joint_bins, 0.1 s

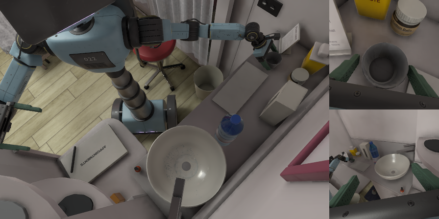R joints 60 36 -16 112 -72 80 -15, 406 -112 549, 12 94 -30, 99 -13 1, 110. L joints -37 24 84 77 -124 53 -24, -35 818 91, 35 61 -71, 86 -50 0, 98. Torso joints 424. Camera 574 364 1134, -33 -11 -94, 2 99 -12

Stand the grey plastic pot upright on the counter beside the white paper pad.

128 128 128 128 128 128 128 255 126 126 129 132 128 130 130 227 128
